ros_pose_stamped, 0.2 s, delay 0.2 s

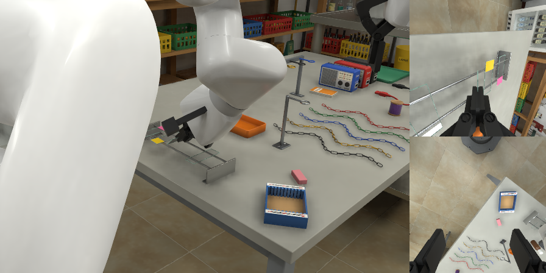R 462 -37 289, 0 0 -100, 0 100 0, 89. L 662 311 61, 40 58 -71, 41 58 71, 0. Camera -117 127 419, 89 17 -41, 20 -98 4
right_pose: {position: {x: 0.4615, y: -0.0370, z: 0.2895}, orientation: {x: 0.001, y: 1.000, z: 0.000, w: 0.001}}
right_gripper: {position: 0.0890}
left_pose: {position: {x: 0.6615, y: 0.3111, z: 0.0611}, orientation: {x: 0.278, y: 0.881, z: 0.364, w: 0.114}}
left_gripper: {position: 0.0000}

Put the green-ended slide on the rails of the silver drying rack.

right_pose: {position: {x: 0.4613, y: -0.0371, z: 0.2895}, orientation: {x: 0.001, y: 1.000, z: 0.000, w: 0.001}}
left_pose: {position: {x: 0.6621, y: 0.3119, z: 0.0529}, orientation: {x: 0.279, y: 0.881, z: 0.363, w: 0.116}}
left_gripper: {position: 0.0003}
